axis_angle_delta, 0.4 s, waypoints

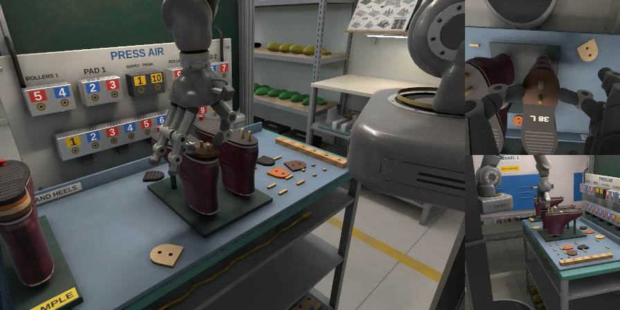R 476 57 213, -2 -3 -100, 34 94 -3, 49, tips 0 -39 162, 30 95 176, 0 33 160, -30 106 172. Base. Camera 108 547 479, 47 -78 -42, -86 -51 -2

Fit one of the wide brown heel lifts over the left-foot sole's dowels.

position: 0.1 0.0 0.0; rotation: 0.06 1.00 0.00 6.0; gripper: 3.3; thumb: 0.0 1.7 -0.7; index: 0.0 0.1 0.0; middle: 0.0 -2.4 -1.1; ring: 0.0 0.2 -0.2
